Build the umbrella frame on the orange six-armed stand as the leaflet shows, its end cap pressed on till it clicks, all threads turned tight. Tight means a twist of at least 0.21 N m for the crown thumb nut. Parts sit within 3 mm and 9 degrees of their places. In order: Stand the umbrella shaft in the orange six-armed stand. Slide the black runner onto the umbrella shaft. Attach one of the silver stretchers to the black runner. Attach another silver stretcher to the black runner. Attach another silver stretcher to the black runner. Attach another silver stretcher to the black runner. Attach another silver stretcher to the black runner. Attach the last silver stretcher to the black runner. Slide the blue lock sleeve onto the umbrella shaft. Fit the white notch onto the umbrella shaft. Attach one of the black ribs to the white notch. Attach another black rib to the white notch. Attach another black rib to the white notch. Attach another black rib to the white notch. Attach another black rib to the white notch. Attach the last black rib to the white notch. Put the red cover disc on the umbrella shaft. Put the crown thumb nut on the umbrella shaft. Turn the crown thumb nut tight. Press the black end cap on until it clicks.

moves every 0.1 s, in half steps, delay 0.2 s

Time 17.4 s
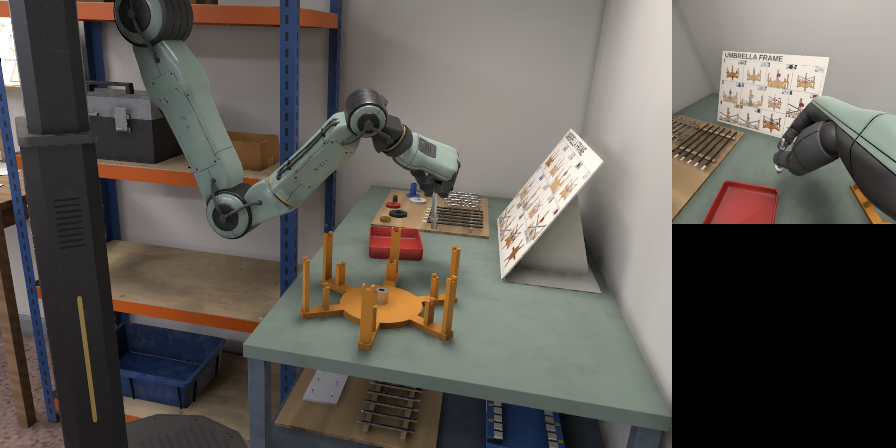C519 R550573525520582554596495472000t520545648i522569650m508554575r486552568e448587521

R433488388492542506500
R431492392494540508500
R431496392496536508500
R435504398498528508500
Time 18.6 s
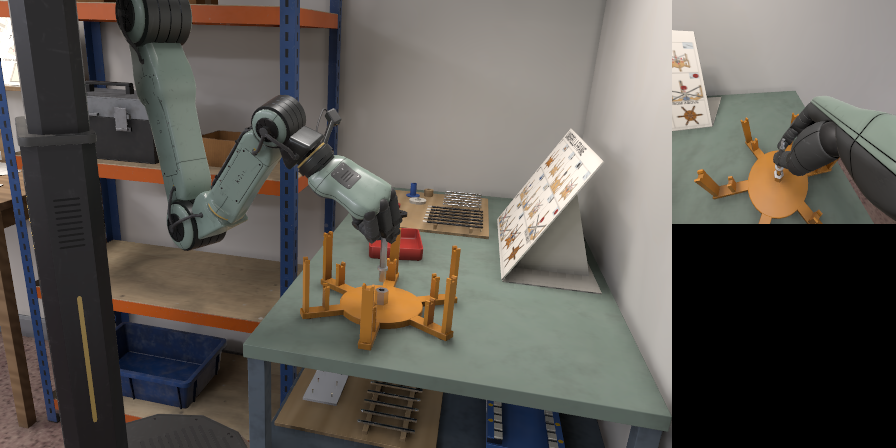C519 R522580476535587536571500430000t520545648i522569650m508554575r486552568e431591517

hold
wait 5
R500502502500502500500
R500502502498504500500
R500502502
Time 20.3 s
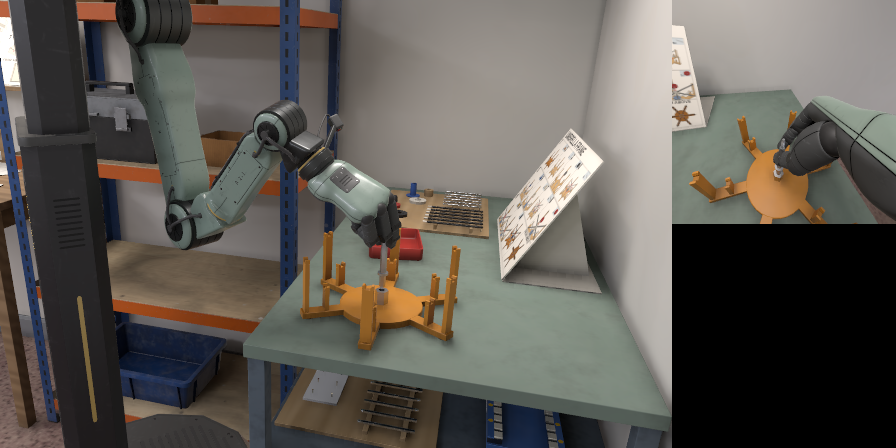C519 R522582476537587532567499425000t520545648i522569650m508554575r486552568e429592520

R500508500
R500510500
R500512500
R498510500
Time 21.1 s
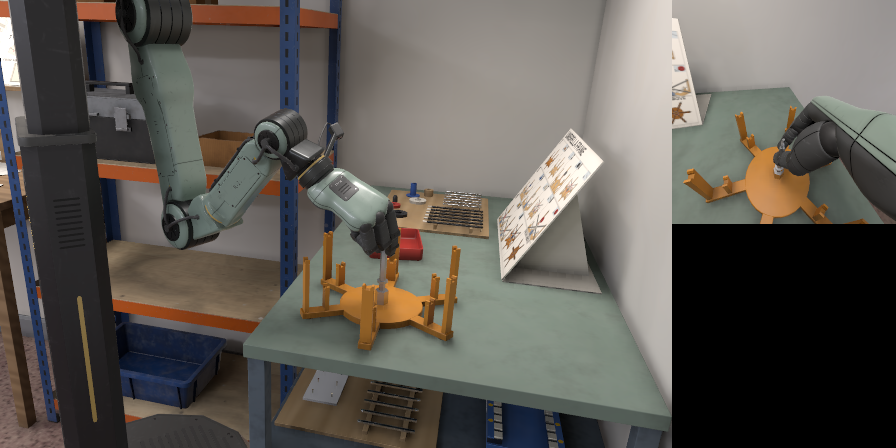C519 R522586476537588531566499425000t520545648i522569650m508554575r486552568e426593522

R500510500
R500510500
R500508500
hold
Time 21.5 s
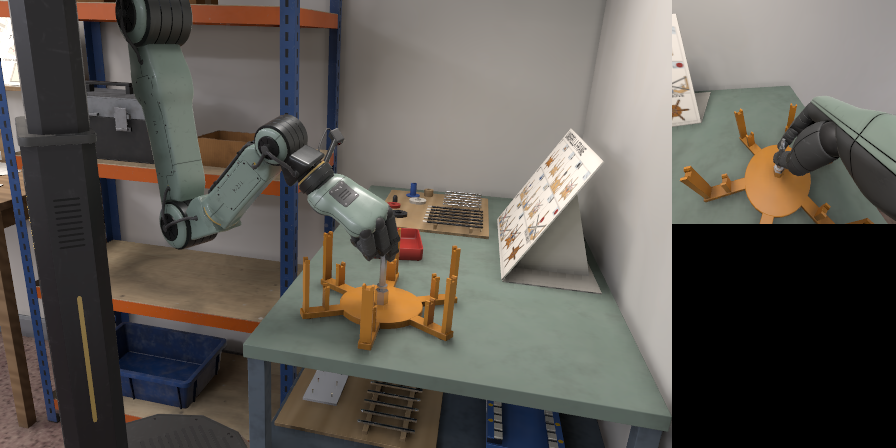C519 R522589476537588531566499425000t520545648i522569650m508554575r486552568e425593523

hold
hold
Rt502508498i501492498
Rt500501500i500499500
Rt500499500i500501500
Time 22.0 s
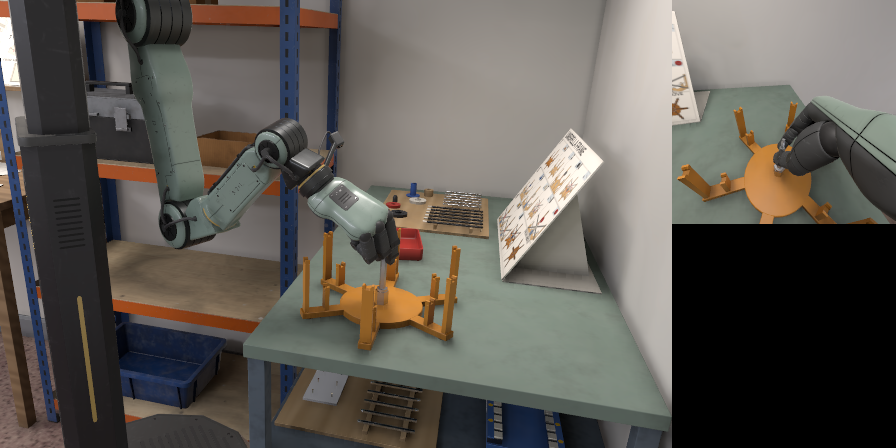C519 R522589476537588531566498425000t520545648i522569650m508554575r486552568e425593523

hold
Rt500499499i500501499
hold
Rt500495500i499505500m500500501r500500501
Rt500491500i499508500m500500502r500498505
Rt500493500i499506500m500498508r500499506
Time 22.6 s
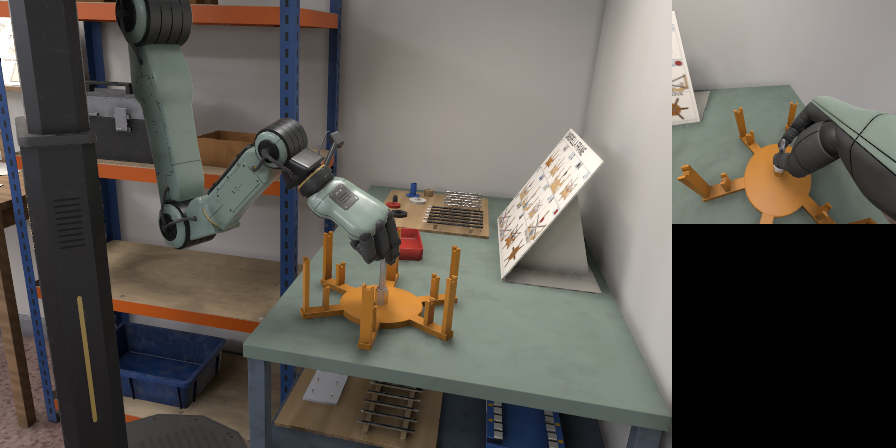C519 R522589476537588531566498425001t519543648i522571650m508554575r486552568e425593523

Rt500496500m500496508r500499506
Rm500499508r500499506
Rm500501505r500498505
Rm500502504r500498504
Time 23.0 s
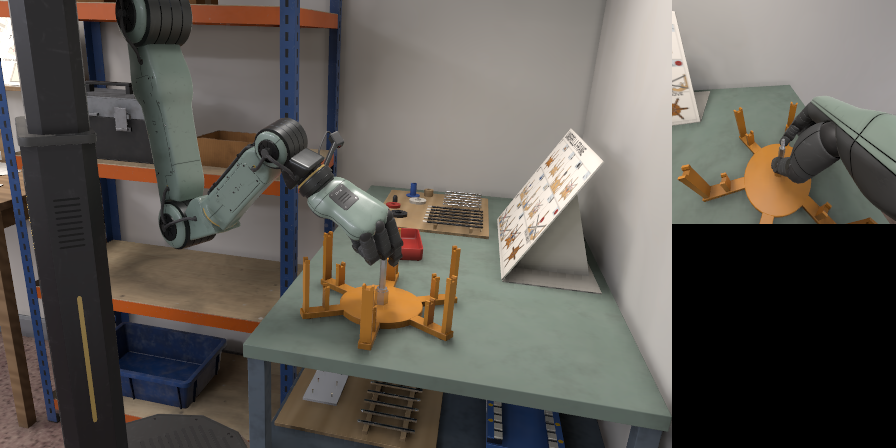C519 R522589476537588531566498425011t519535648i521578650m508551583r486550575e425593523

Rm500500503
Rm500500502
Rm500500502
hold
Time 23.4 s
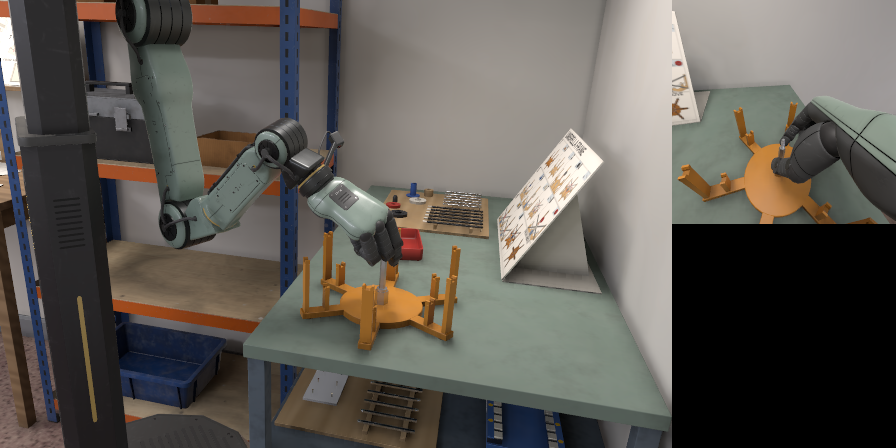C519 R522589476537588531566498425012t519535648i521578650m508552589r487548579e425593523

Rt500499501i500502501
Rt500489503i499513503
Rt500472502i499526502
Rt500464500i499538498
Rt500466497i500530497
Rt500478496i500520496
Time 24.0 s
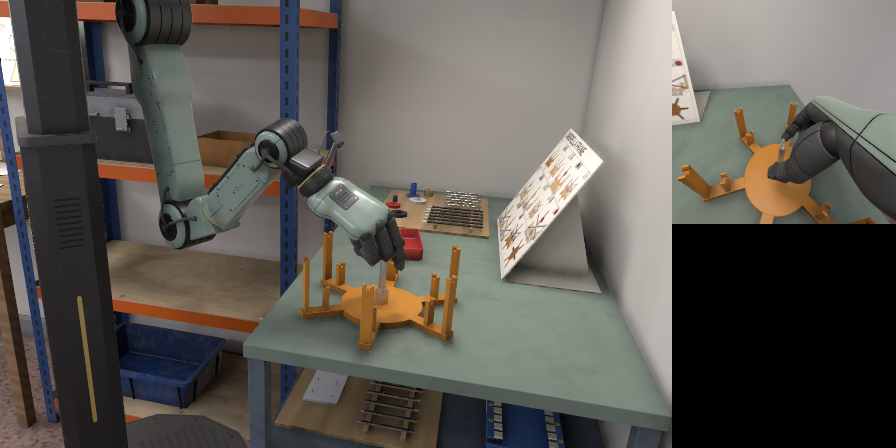C519 R522589476537588531566498425051t519509651i519605652m508552590r487548579e425593523

hold
hold
hold
hold
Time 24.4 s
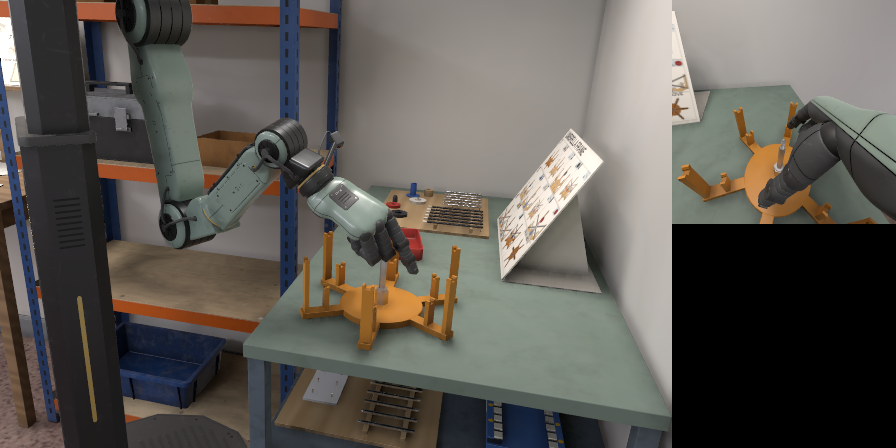C519 R522589476537588531566498425082t519488648i519625648m508552590r487548579e425593523

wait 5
R500474500t500506502i500493502
R500448500t500510502i500489502
R500438500t500512501i500487501
R500442504t500512500i500489500
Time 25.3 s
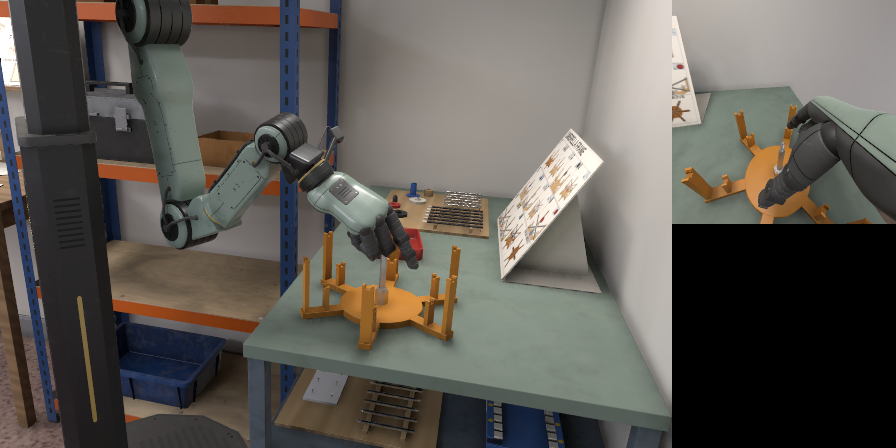C519 R522585476538588531566498425078t519490648i519621649m508552590r487548579e426593522

R505464524500494502500t500509500i500490500
R512486550498484502500t500509500i500490498
R518504581494476504500t500508498i500489492
R521514603492472506500t500509492i500491489
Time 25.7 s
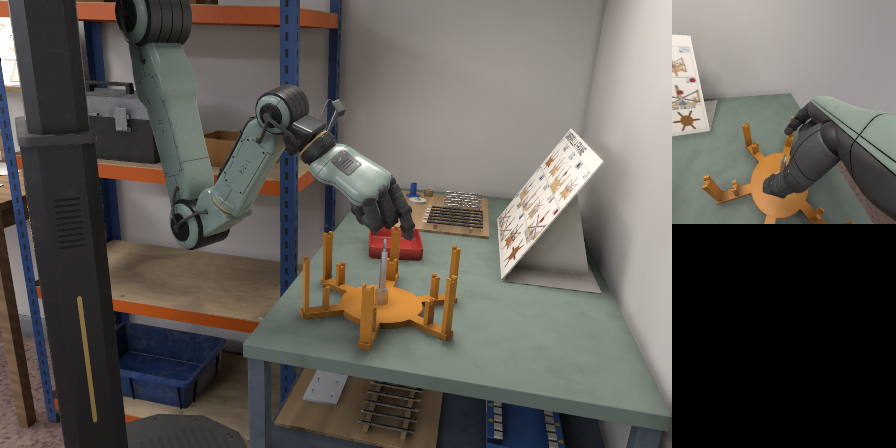C519 R523575482535588532570498428053t519506649i519604650m508552590r487548579e433591518

R522520617492468506500t501510487
R522524623492464508500t501507488i501497492
R522526625490464508500t500501496i501497494
R522528625490466506500t501502495i501498496
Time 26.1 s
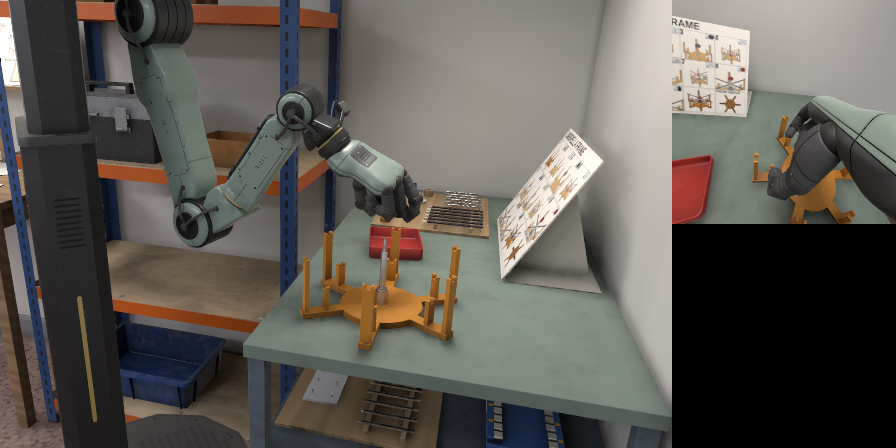C519 R528580507522592532585498447035t520519637i520594638m508552590r487548579e433592525

R522528627490466506500t501504496i500499501m500500499
R522528627490466506500t500501498i500500499m499500500
R522528625488464504500t500500499i500500499
R520528625488464502500
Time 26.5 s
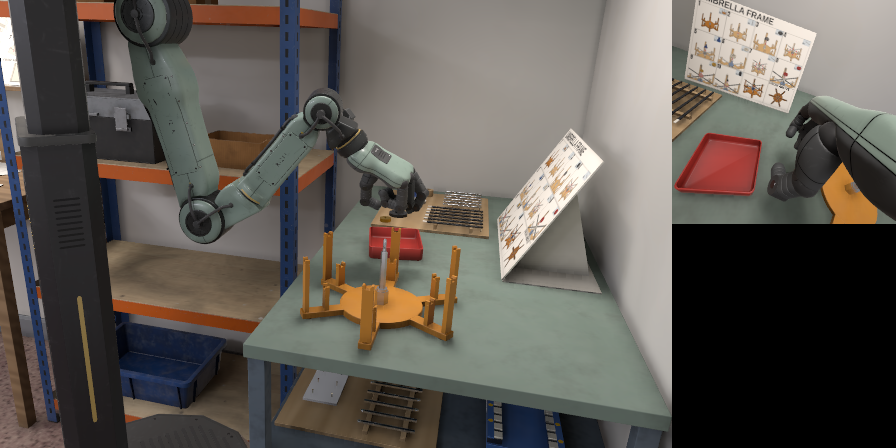C519 R532585531511595528595499468031t521522633i521592635m508552589r487548579e434592530

R520528627488466502500
R520528629488466502500
R520528629488466502500
R518528627488466500500
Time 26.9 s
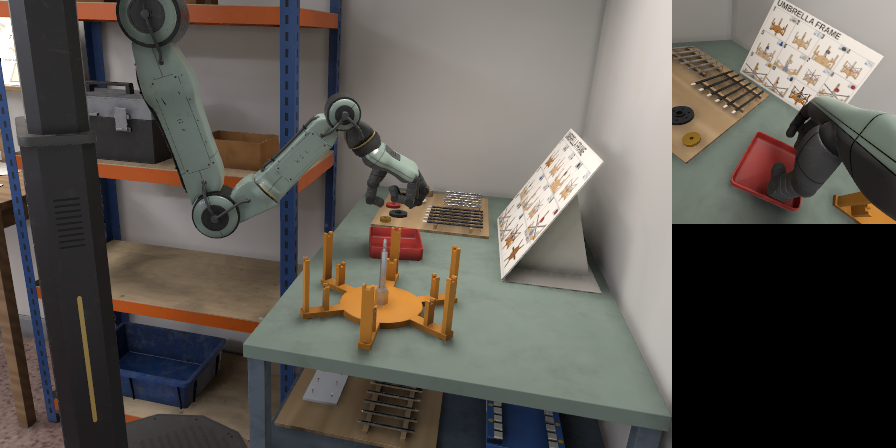C519 R537592562501598518600500497032t521521632i521592633m507552590r487548579e439590539

R518528627488464498500
R516528625488464498500
R516524617490468496500
R515522605492472496500
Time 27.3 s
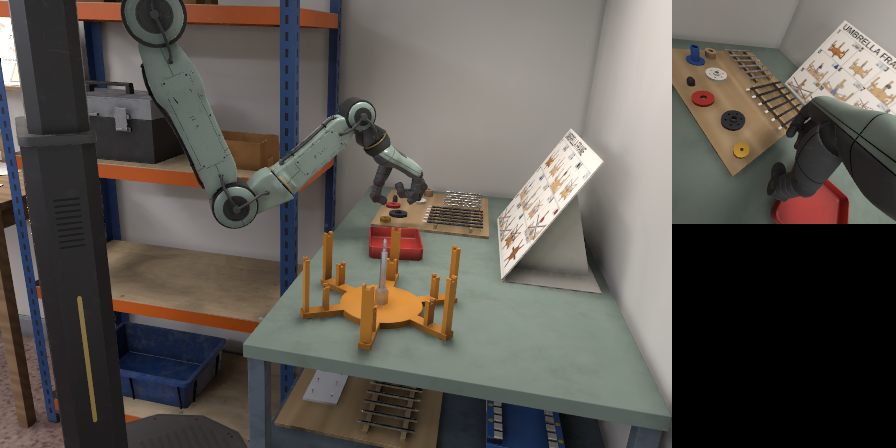C519 R541598586497600508598501521032t521521632i521592633m507552590r487548579e444588546

R511520586494476496500
R510518570496480494500
R509518548498484496500
R505518528500490498500
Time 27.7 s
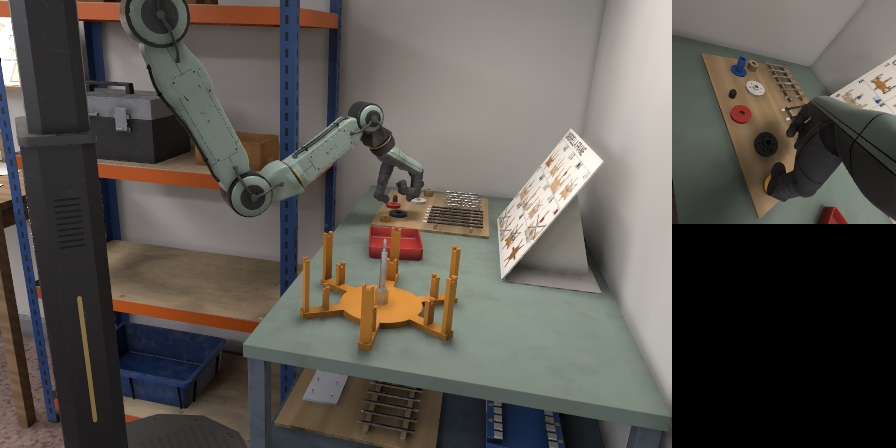C519 R544604609499600500591501542032t521521632i521592633m507552590r487548579e451584556

R504512512
hold
hold
hold
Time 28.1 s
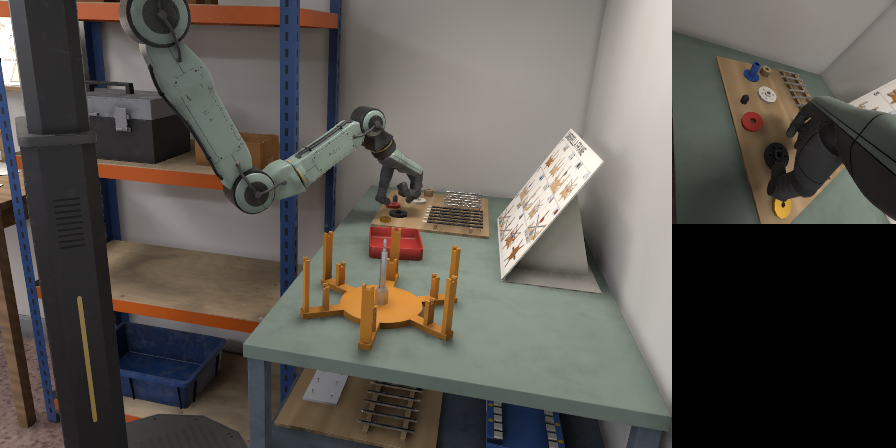C519 R545606613500600499589501546032t521521632i521592633m507552590r487548579e451584558

hold
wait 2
R500514498
R500530498502500498500
R500534498
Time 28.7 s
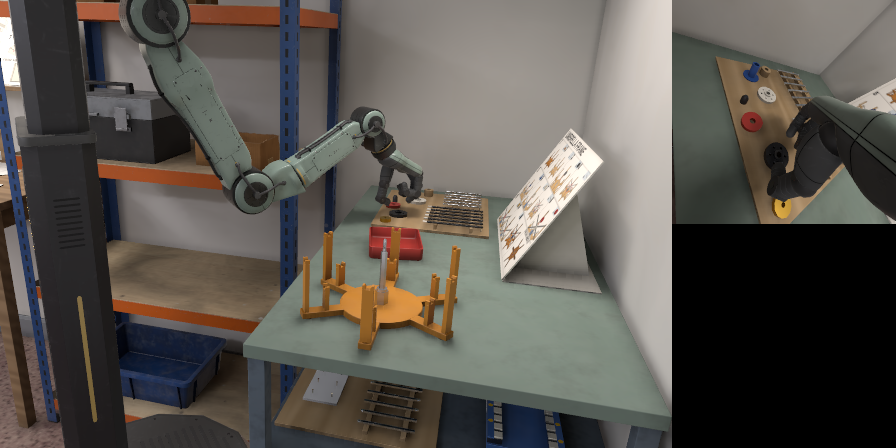C519 R545606613500600500589500546032t521521632i521592633m507552590r487548579e451584557

R500528498
R498516500
hold
hold
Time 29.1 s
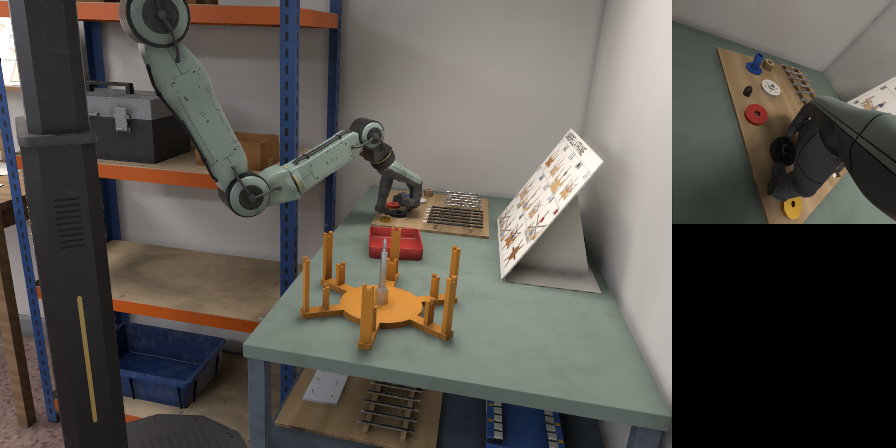C519 R545613613501600500589499546032t521521632i521592633m507552590r487548579e449585556

hold
R500508500t501503496i501497497
R500516500t501504496i501495497
R500514500
Rt500499501i500501500
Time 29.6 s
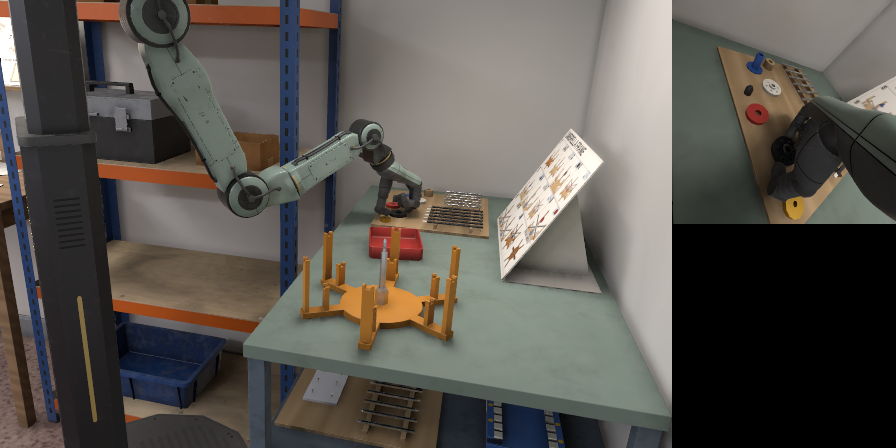C519 R545614613501600501589499546031t521522631i521591632m507552590r487548579e448585556

Rt500505501i501494499m501500498r500500498
Rt500512499i502487497m501500496r500500496
Rt501517497i503482494
Rt501517497m500500496r500500496
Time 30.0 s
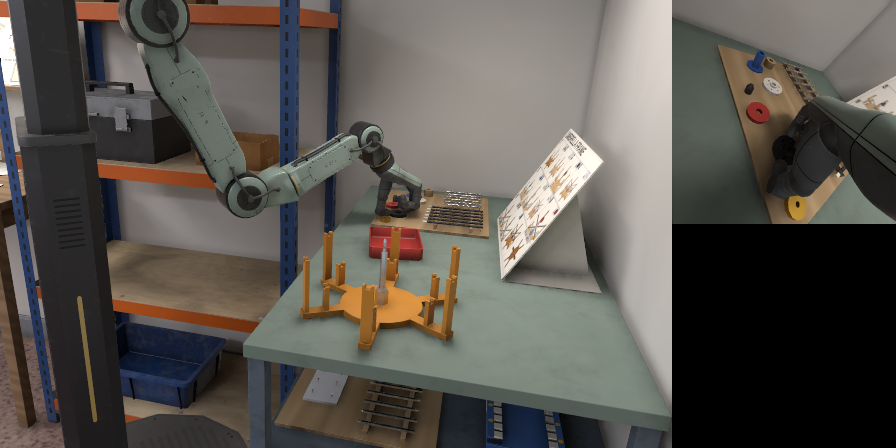C519 R545615613501600501589499546026t522525629i522588630m508553588r487548577e448585556

R500502498t502519493i503481493m500500496r500500497
R500496498m500500496r500500497
R500486500m500500496r500501497
R500474500m500500496r500501497
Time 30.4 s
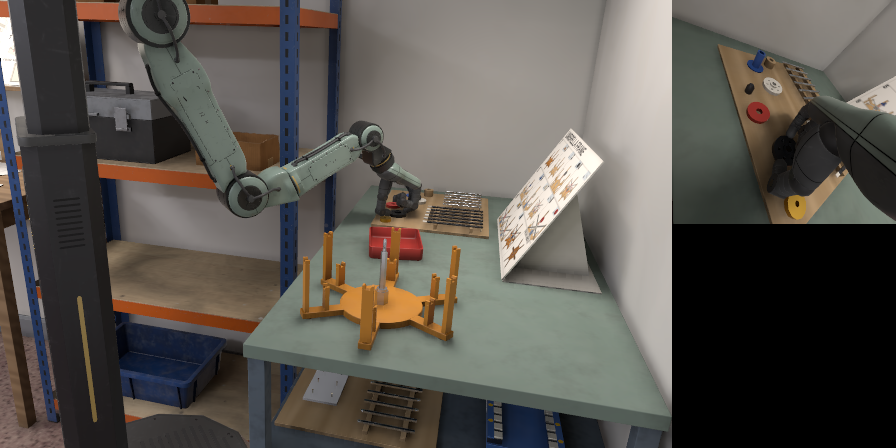C519 R545614613501600500589499546026t522525629i522587630m508553582r487548573e448585556

R500470500
R500472500m500500497r500501497
R500480500
R502488500m500501498r500501498
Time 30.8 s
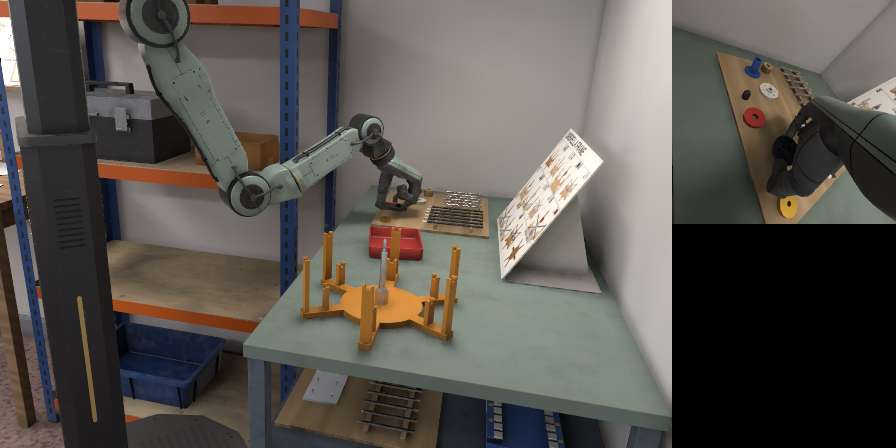C519 R544609613501600501589499546026t523525629i522587630m508553578r486549570e450585556

R500494500
Rm500501499r500502499
hold
hold
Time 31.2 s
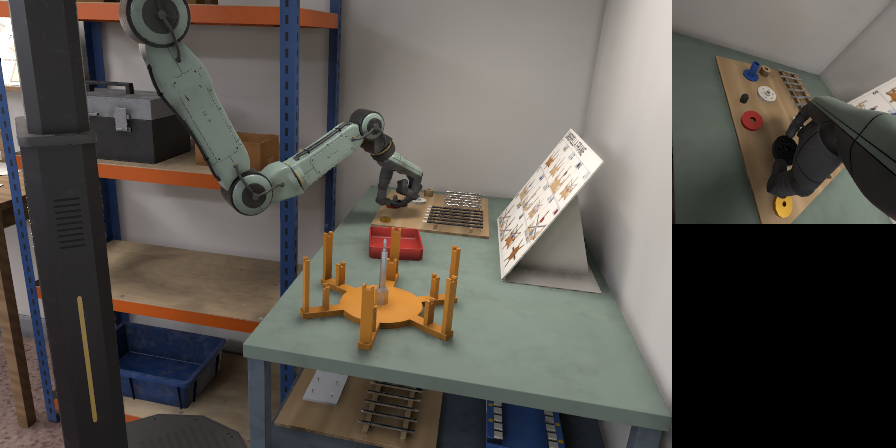C519 R545607613501600501589499546027t523525629i522587630m508554576r486551567e450584557

R501488480498504502500
R497476456498510502500
R494472428500516500500
R491474406500520500500
R487472390500524498500
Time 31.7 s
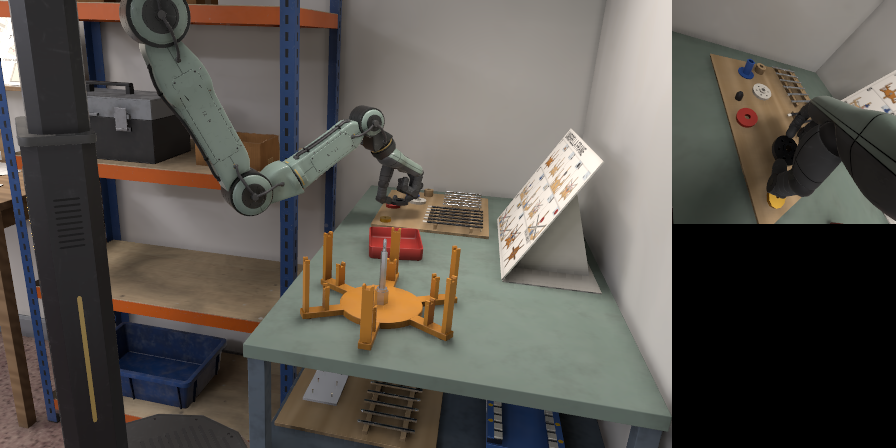C519 R544603606500600500591500541027t523525629i522587630m508554576r486552567e449585554

R486472383500526498500
R484472381500528496500
R482470381498528496500
R480470381498528496500
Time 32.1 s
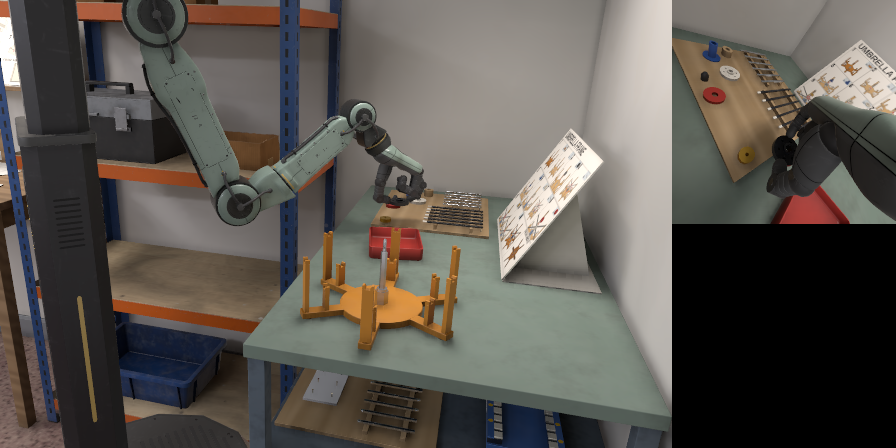C519 R541598585502600501597498526027t523525629i522587630m508554576r486552567e444588547

R480470381500528494500
R478468381500530494500
R478468383500530496500
R478468383498530496500
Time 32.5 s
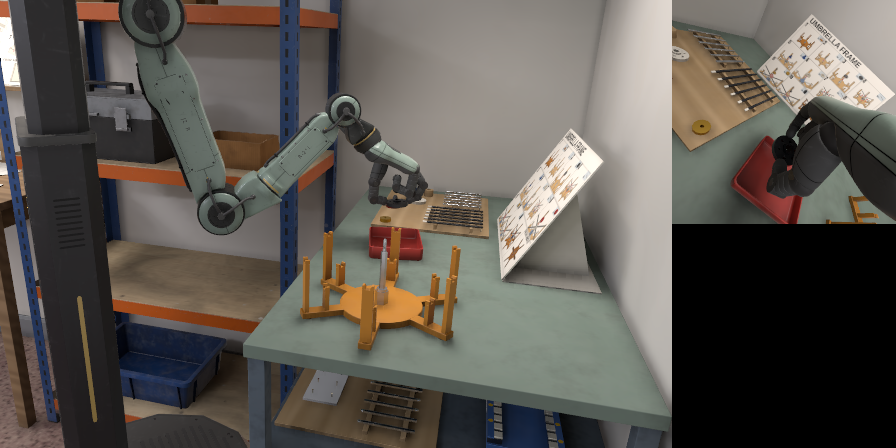C519 R537591559507600501600493505027t523525629i522587630m508554576r486552567e438591540

R478468383498530496500
R480468383498532498500
R480468383498532500500
R482468383498532502500
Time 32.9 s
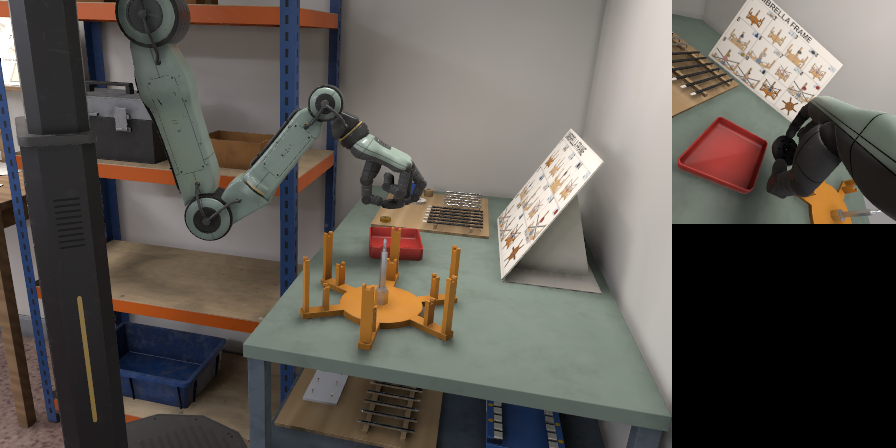C519 R531583529512599500597489479027t523525629i522587630m508554576r486552567e435592534

R482470381498532504500
R484474383500530506500
R487480388500530508500
R491488398502528510500
